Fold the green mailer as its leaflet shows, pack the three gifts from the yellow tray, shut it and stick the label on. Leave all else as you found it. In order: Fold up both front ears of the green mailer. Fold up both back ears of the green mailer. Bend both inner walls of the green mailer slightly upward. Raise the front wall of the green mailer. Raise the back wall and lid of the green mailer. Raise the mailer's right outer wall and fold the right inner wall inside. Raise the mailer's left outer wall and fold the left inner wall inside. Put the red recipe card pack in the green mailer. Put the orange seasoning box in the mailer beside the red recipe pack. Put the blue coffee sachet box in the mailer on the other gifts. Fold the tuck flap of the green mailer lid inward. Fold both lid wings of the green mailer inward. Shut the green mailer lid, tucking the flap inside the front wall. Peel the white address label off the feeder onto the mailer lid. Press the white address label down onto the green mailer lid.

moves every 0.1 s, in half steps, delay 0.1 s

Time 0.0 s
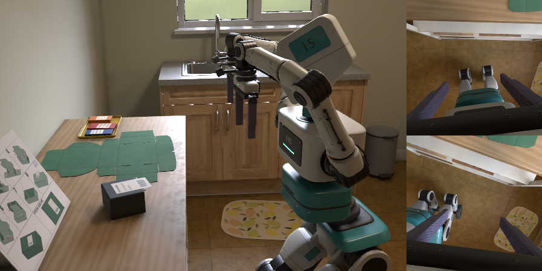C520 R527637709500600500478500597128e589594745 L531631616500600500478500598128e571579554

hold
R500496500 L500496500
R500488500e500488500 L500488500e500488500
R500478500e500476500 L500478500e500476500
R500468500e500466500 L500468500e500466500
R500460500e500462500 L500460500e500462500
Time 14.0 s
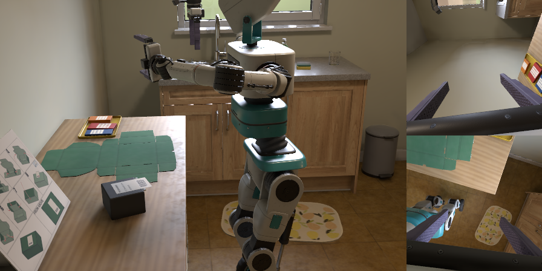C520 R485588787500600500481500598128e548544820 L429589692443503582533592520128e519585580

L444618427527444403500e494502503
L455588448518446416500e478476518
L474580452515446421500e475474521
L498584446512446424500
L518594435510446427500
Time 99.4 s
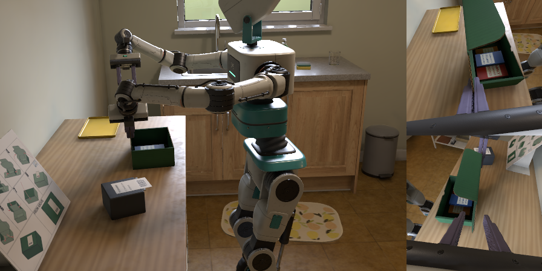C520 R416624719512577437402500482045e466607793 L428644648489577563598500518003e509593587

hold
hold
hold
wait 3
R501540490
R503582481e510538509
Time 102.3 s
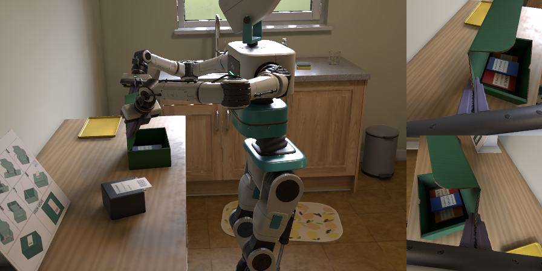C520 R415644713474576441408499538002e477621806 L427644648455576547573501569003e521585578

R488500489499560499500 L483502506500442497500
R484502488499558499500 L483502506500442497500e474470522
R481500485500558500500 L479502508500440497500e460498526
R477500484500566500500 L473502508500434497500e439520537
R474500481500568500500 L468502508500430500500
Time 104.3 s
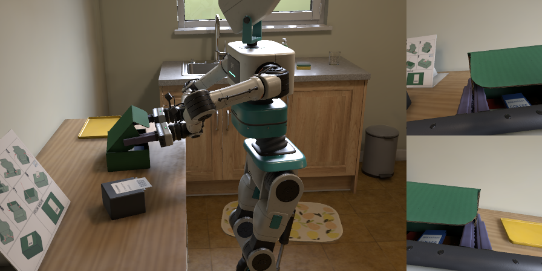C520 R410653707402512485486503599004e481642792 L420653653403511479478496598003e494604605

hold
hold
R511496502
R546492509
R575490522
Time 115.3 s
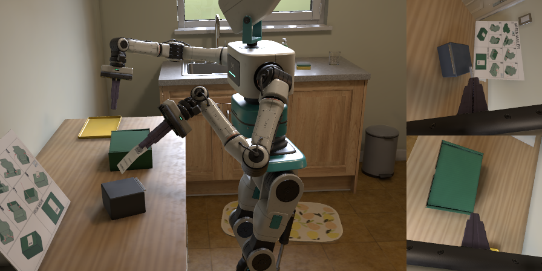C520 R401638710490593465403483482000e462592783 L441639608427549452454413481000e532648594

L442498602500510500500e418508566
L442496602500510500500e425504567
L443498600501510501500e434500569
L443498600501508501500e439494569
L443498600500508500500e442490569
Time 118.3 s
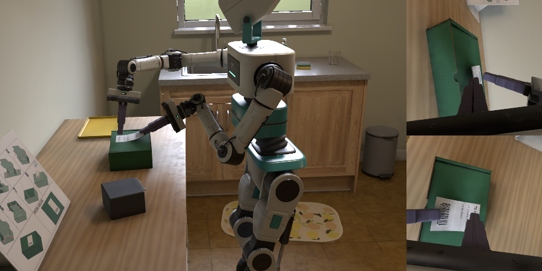C520 R411659684488593465403482485000e460602770 L431658688413537469463407494000e521664647

R500516500
L500500500500500500514
L500498500
L500496500e509506508
L500496500
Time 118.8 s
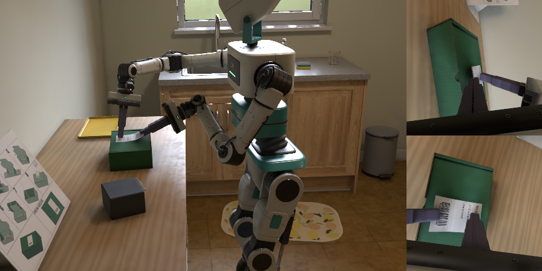C520 R411660684488593465403482485000e460602770 L431658688412537469463407494000e521664648

L501496501
L510492504e512506511
R500506500 L521486503e518508513
R504494501 L539478495501500499500e524512509
R511482502e499482507 L550472481e537518507
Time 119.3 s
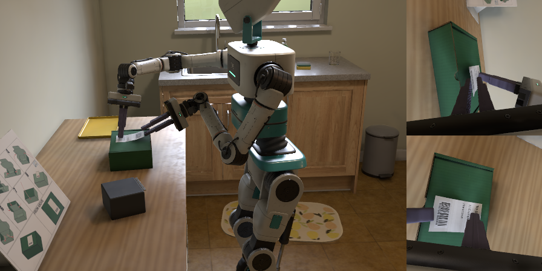C520 R411660684488593465403482485000e460602770 L436654688413537469463407494015e525666651

R533480506 L543480436500500497500
R551492509 L527488397500500497540
R541516508 L513488379500500497540e529508412
R520530502 L506482378500498497540e519498414
R506522500 L499476380501498493538e508490423
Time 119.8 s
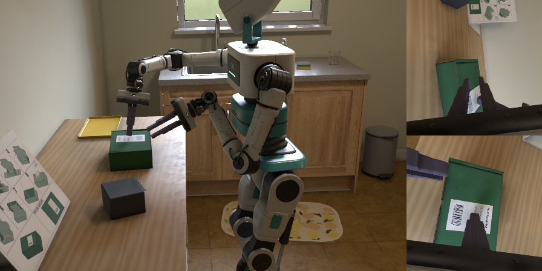C520 R420661686488593465403482485000e461602777 L443649662413540470460409493044e534669634

R503506500 L494470386501498490500e497484435
R506494500 L491472400500498492500e493484448
R514480502 L492478422500500494500e495484458
R533478506 L498486458500500497500
R551490509
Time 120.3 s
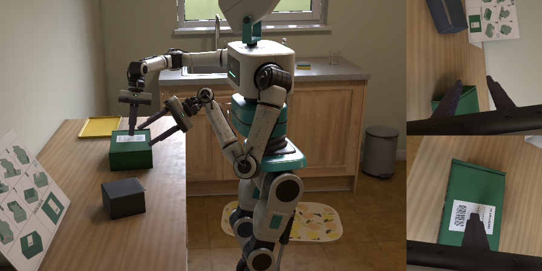C520 R424658686488593465403482485000e461601779 L441643639416546470454411493061e534665620

R541516508 L500500500
R519532503
R506524500
R503504500501498499540
R499474504501498499540
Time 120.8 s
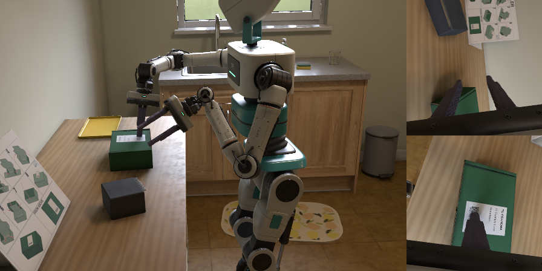C520 R429661688488593465403482485000e462602782 L441643639416546470454411493061e534665620

R495438514501500499540
R482418543500500500540
R471420571500500500540e513462548
R464424584500500500530e516462550
R464426584e518468546
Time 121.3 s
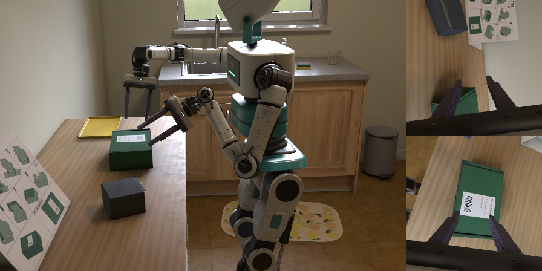C520 R424641701488593466403482485080e464593790 L441643639416546470454411493061e534665620

R469438572e516478536
R476452556e511484524
R487476532e505490510
R495492509e503496506
R500500500
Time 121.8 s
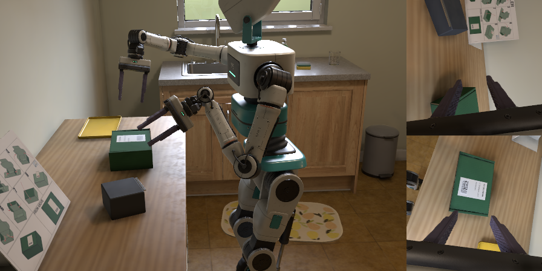C520 R419631714488593465403482485080e467590796 L441643639416546470454411493061e534665620

hold
hold
hold
hold
hold
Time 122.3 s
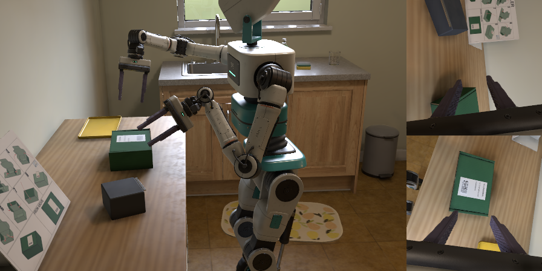C520 R419631714488593466403482485080e467590796 L441643639416546470454411493061e534665620

hold
hold
hold
hold
hold
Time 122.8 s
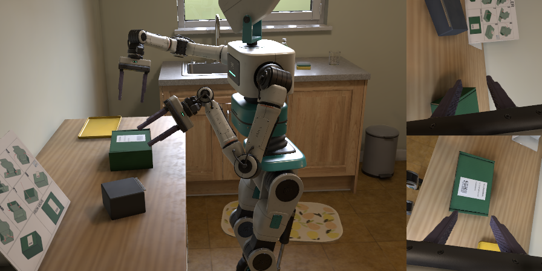C520 R419631714488593466403482485080e467590796 L441643639416546470454411493061e534665620

done
